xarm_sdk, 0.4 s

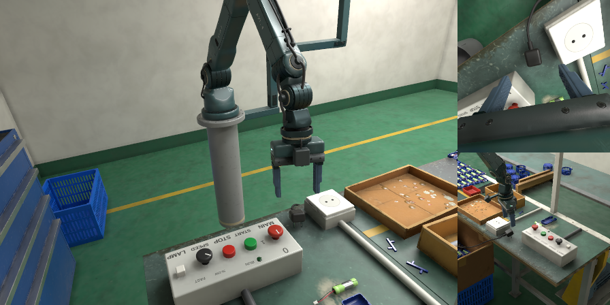R 466 27 107, 11 -4 -99, 29 96 0, 80. Camera 941 -285 490, -86 27 -44, 35 93 -9
arm.set_servo_cartesian([465.6, 27.2, 107.0, -179.8, 7.0, 162.9])
arm.set_gripper_position(621)

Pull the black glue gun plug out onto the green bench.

arm.set_servo_cartesian([460.1, 29.7, 175.0, -179.7, 6.8, 162.9])
